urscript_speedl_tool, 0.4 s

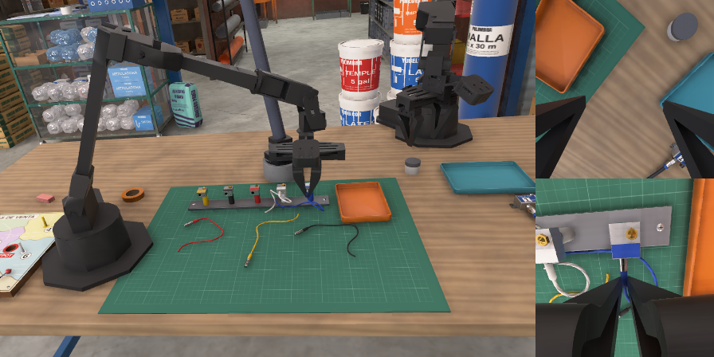R 43 433 731, -4 100 -7, 100 3 -9, 4. L 287 344 763, -4 100 2, 86 2 51, 66. Camera 484, -4 47 88, 100 9 0

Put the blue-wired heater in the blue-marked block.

speedl(in_tool([0.029, 0.000, -0.001, -0.01, 0.00, 0.00]), a=5) # right
rq_move(255) # right
speedl(in_tool([0.000, 0.000, 0.000, 0.00, 0.00, 0.00]), a=5) # left
rq_move(0) # left
